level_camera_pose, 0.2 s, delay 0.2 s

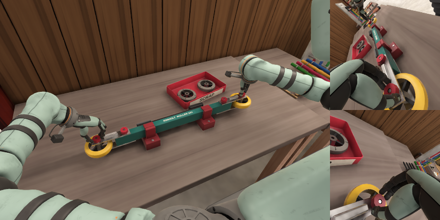R 354 525 698, 0 100 0, 52 0 85, 24, tips 12 21 104, 17 58 106, 3 57 105. L -239 528 434, 1 100 0, -83 1 -56, 23, tips 18 -22 104, 17 -58 105, 3 -57 105. Base. Camera 636, 0 67 74, 100 -1 0
R588631425500600500552500585024t500500500i500500500m500500500 L440632358501600500417501444023t500500500i500500500m500500500 B500500500

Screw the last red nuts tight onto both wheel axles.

R589630424500600500480500598031t500496500i499502500m501503500 L440630358500600499454499411029t496504500i500498500m500497500
